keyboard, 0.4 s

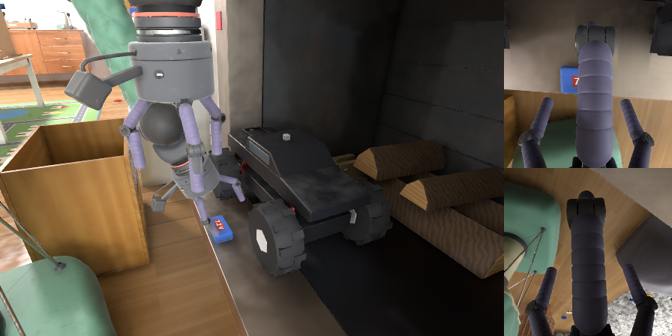R -82 157 318, 1 100 0, 100 -1 -9, 102. L -68 375 533, 37 91 17, 78 -20 -60, 102. Camera 426, 0 44 90, 100 0 0

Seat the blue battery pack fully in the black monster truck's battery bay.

L> d14 f16 w8
